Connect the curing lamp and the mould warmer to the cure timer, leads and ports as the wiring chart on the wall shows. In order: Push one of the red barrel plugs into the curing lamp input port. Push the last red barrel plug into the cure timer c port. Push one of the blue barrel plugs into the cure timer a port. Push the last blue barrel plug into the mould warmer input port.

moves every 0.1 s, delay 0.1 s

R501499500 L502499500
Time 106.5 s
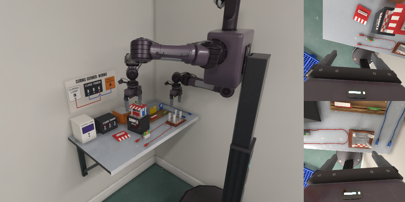C523 R544662609500600500555500583110e626618573 L473633535500600500555500583110e492535470

R501499496
R501498490499501501500
R502496479499502501500
R502493465499503501500
R501491457498504502500
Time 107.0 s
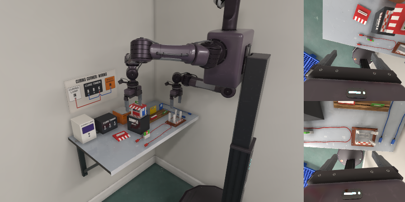C523 R544661602499600499557501582110e628618572 L473633536500600500555500583110e492535470

R501491453497504502500
R501491452497504501500
R501491452498504501500
R501491453498504502500
R501491453497504502500
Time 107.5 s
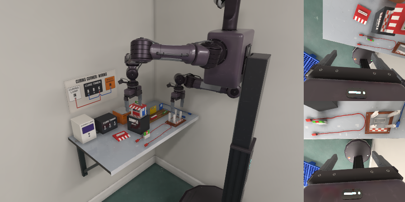C523 R544656576496600496563506577110e634618569 L473633535500600500555500583110e492535470

R501491452497504502500
R501491452497504502500
R500491454497504502500
R500491456498504502500
R501493465498503502500
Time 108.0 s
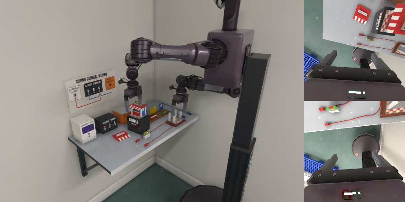C523 R543651549492599492569512571110e635618571 L473633535500600500555500583110e492535470

R501495477498502501500
R501497488
hold
R502499499
hold
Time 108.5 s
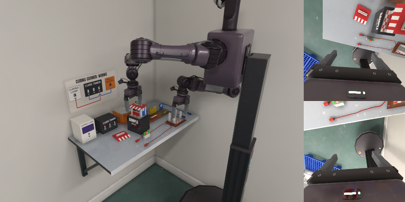C523 R543649540491599490571513569110e632618572 L473633535500600500555500583110e492535470

hold
hold
hold
R502499501
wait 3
B501500497
B503501488
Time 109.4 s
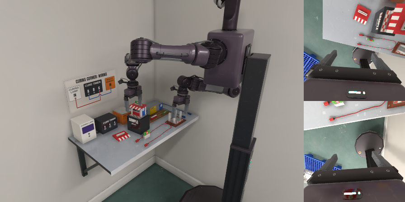C523 R544649540491599490571514569110e632618572 L473633535500600500555500583110e492535470

B506502476
B509503464
B512503454
R501500501 B515504445
B517504437
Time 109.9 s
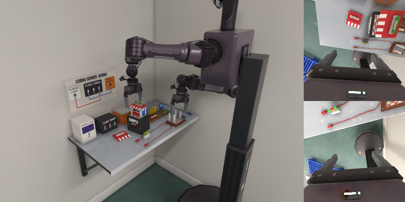C523 R542649549490599491578513561110e634618571 L471633551500600500564500577110e484535485

B518504431
B518504427
B519505425
B520505424
B520505426
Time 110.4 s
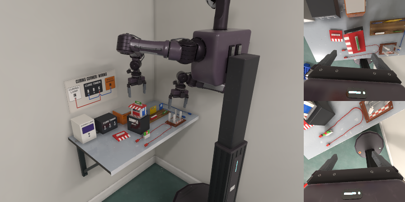C523 R543649570488599494591514539110e637618567 L475633592500600500582500557110e469535524

B518504429
B517504434
B515504441
B513503450
B510502460
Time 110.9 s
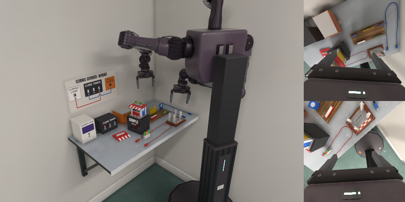C523 R549649591487599497598514513110e639618563 L489633629500600500594500534110e465535565

B507502471
B505502482
hold
hold
hold
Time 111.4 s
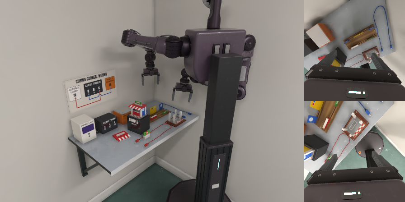C523 R552649598486599499599514504110e640618561 L497633642500600500597500524110e467535580

hold
hold
hold
hold
hold
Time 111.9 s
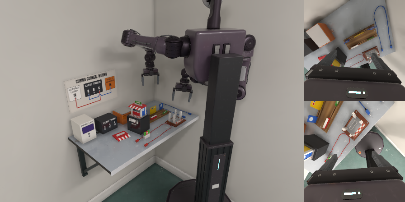C523 R552649598486599499599514504110e639618561 L496633641500600500597500525110e467535580

hold
R501500499 L501500499
R502505499e498505500 L502504499e501506502
R502513499e498513500 L502512499e501513502
R501520500e498519500 L501519499e501520502
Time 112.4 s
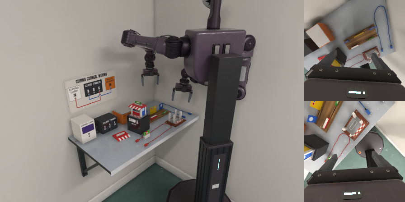C523 R552650597486599499599514504110e639619561 L496634641500600500597500525110e467536580

R501524500e499521500 L501524500e501523502
R501524499e499521500 L501524500e501523502
R501521499e499521500 L501520499e501522502
R501520499e498520500 L502519499e501521501
R502518499e498520500 L502519499e501520501
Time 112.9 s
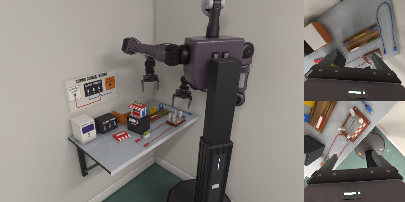C523 R552663598486599499599514504110e640630561 L496646642500600500597500525110e467548580

R502515499e497520500 L501515499e501518501
R501508499e496516500 L501508499e500513500
Re497507501
hold
hold
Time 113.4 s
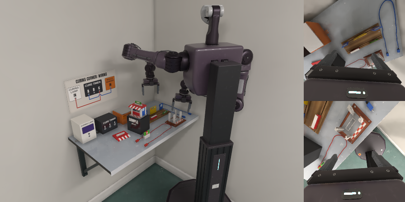C523 R552669597486599499599514504110e639639561 L496653642500600500597500525110e467556580

hold
L502499498500500500460
L503500492500500499460
L505500484499500497460
L509501471498500495460
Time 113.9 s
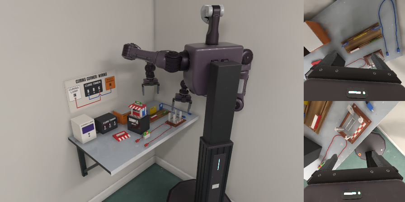C523 R552670598487599499599514504110e639638561 L497653640501600500597499525109e466556579

L513502460497500492460
L514502453497501491460
L515502450497501491468e487506464
L516503450497501490500e489504463
L516502451497501490500
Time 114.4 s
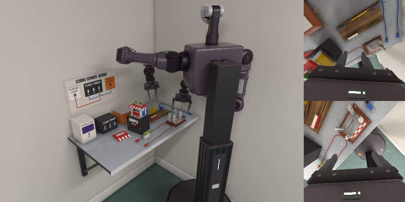C523 R552670597486599499599514504110e639639561 L503654618515599495596487524036e459559563

L516502449496502490500
L515503449496502490500
L512505450496504492500
L508507452496506494500
L500513454495512498500
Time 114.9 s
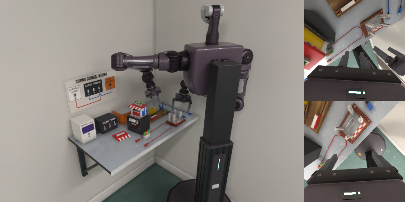C523 R552670597487599499599513504110e639638561 L510656591532594487593471521033e455563540

L492520455494517502500
L486524457494520506500
L482526458495523508500
L481527459496523509500
L481526459496523509500
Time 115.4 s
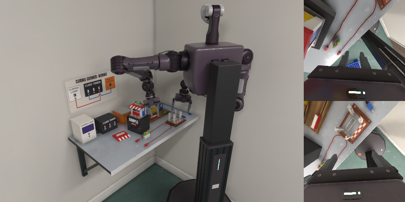C523 R552670598487599499599514504110e639638561 L505668567520593469597476493033e456566536

L481526460497523510500
L481526461498522510500e501513502
L482525463499521509500e501513498
L483522466499519509500e501513497
L488516475500514507500
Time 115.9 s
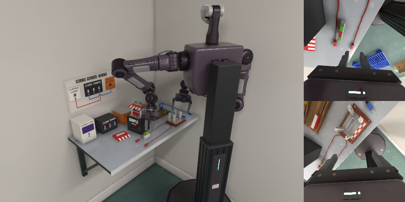C523 R552670597486599499599514504110e639638561 L494683545489592462588491453033e456572538

L494509485500509504500
L497503494
L500500498500501501500
hold
hold
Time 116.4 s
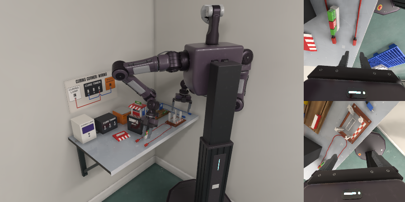C523 R552670597486599499599514504110e639638561 L489688537477591465580497440033e456575538

hold
hold
hold
L502499499
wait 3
L501508499
L501516499501501500500
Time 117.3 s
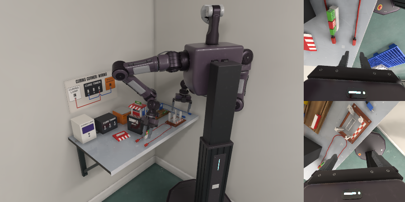C523 R552670597486599499599514504110e639638561 L490688537477591465580497440033e456575538

L501521500e502512506
L501523500500501500500e502514507
L501521499500501499500e503512508
L501517500e502509506
L501511500501501500500
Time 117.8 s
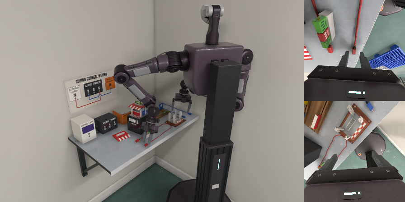C523 R552670597487599499599514504110e639638561 L490700537477591465579497439033e457581542

L501507499
L501503499
hold
hold
L501499500500500500466
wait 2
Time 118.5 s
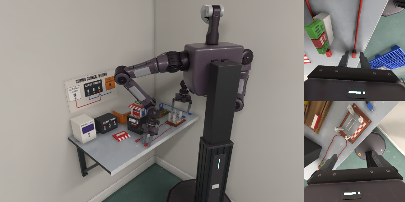C523 R552670597487599499599514504110e639638561 L490703537477591466579497438033e458583544

L501500499
hold
hold
hold
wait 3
L501496499
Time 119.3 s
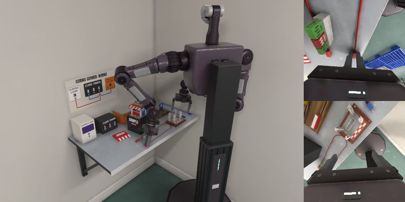C523 R552670597486599499599514504110e639638561 L490703537477591466579497438012e458583544

L501491500
L498483500500499500500
L494475501501499498500
L487467502501498496500
L480461503502497495500
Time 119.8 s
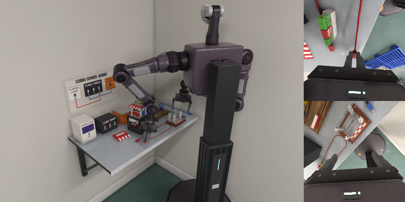C523 R552670598486599499599514504110e639638561 L488696538478592466579496439012e457578538

L476459503502496494500
L475458503502496493500
L475456504502496493500
L475456504503496493500
L475457504503496493500
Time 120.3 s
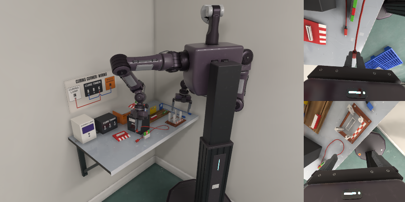C523 R552670597487599499599514504110e639638561 L475673540492595469582489444012e462559510

L475456503502496493500e515479480
L474456504502495493500e510473492
L473457503502496493500e508472498
L472460498502499495500e509471500
L471464490500503497500e509468504
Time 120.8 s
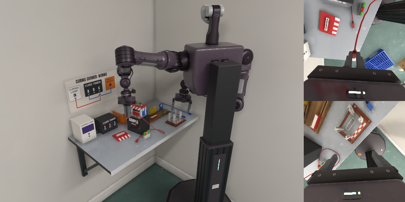C523 R552670597487599499599514504110e639638561 L460650542507596474584481450012e470546499

L469469480498507500500e510464509
L466473472497511502500e512461513
L465475468496514503500e514461515
L465476467496514504500e513470512
L465476467496514504500
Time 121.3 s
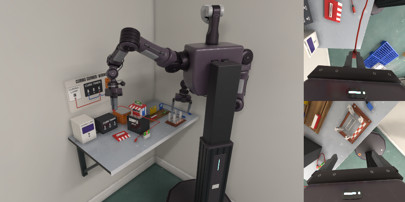C523 R552670597487599499599514504110e639638561 L442633531503595469575478438012e477525504

L464476467496514504500
L464477466496514505500e510492497
L464477467496515505500e509494495
L465476467496515505500e509493497
L465476468497514505500
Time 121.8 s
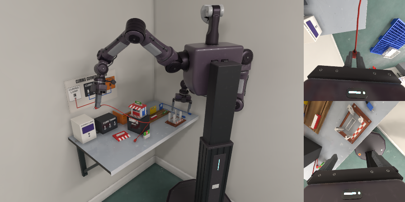C523 R552670597487599499599514504110e639638561 L421621513486592464557478421012e484518504

L465476468497514505500
L465476468497514505500
L464475468497514506500
L464475468498515506500
L465476469498515506500
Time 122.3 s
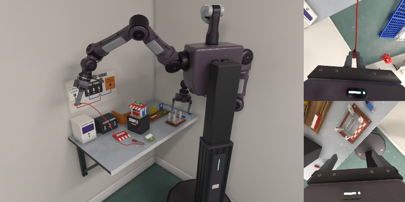C523 R552670597486599499599514504110e639638561 L400608496468588465536477410012e488514503

L466476469498514506500
L465476469499514506500
L466478471499514506500
L472485478499514505500
L480495488500513504500
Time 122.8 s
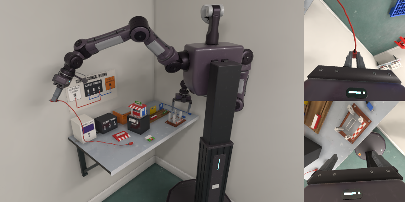C523 R552670597486599499599514504110e639638561 L380595479451583473513477404012e488516501

L493513504501511502500
L505529518501510500500
L511538526501510499500
L513540528501509498500
R501500500 L515542529501508497500
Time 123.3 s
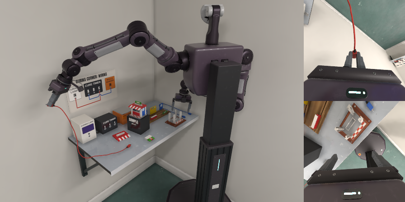C523 R552670597486599499599514504110e639638561 L376605482444582486492478403012e487521496

L515542529501509498500
L515542528501509498500
L515541528501509498500
L515541529501509498500
L514541529501509498500
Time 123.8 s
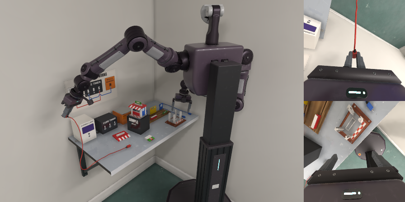C523 R552670597487599499599514504110e639638561 L384628498447584496474480405012e484527495

L514541528501509498500
L515542528500509497500
L515541528500509498500
L515541528501509498500
L515541528500509498500
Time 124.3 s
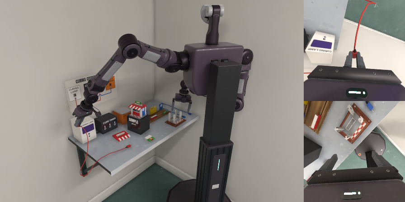C523 R552670597486599499599514504110e639638561 L391652514451587506458482411012e476535498

L515541528500509498500
L515541527500509498500e483527513
L515541527500509498500
L515540528500509498500
L514539526500509498500
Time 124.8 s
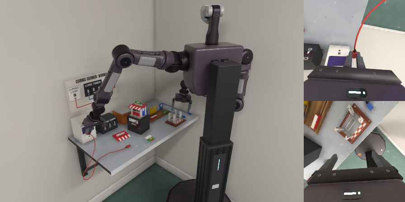C523 R552670597486599499599514504110e639638561 L399676530456589514442484420012e466549505

L510534522500507498500
L506528517500504499500
L502518509500502500500
L500508503
L500502500
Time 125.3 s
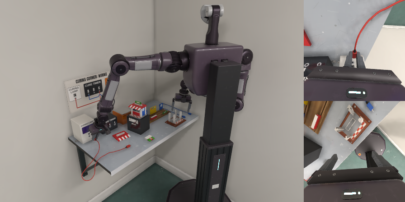C523 R552670598487599499599514504110e639638561 L403694541461590519433486427012e459561517

hold
hold
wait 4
L501498499
hold
hold
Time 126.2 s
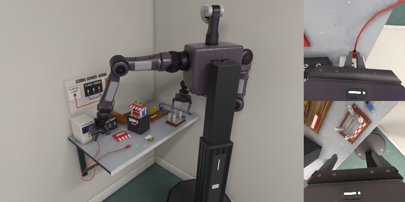C523 R552670597487599499599514504110e639638561 L402694541461590519433486427012e459562518

hold
L498499503
L494499507
L493499508499501500500
L493499508
L493499508
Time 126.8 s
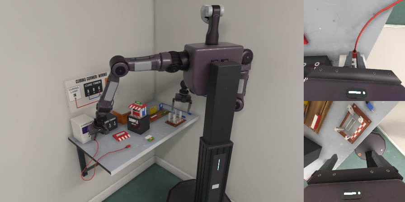C523 R552670597487599499599514504110e639638561 L400695544461590519433486428012e459563519

L493499508501500500500
L495499507
L496499505
L497498503
L497498503
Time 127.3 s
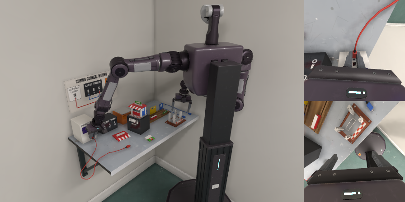C523 R552670597486599499599514504110e639638561 L396695548461590519432486428012e458566521

L497499503
L497498504
L496499505
L494499506
L493499507
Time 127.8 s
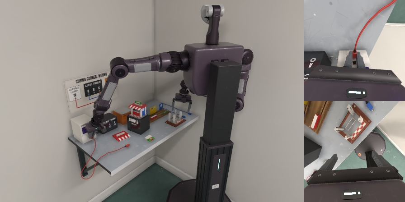C523 R552670597486599499599514504110e639638561 L395695549462591518432486428012e458566522

L493499507
hold
hold
L496499504
L498499502
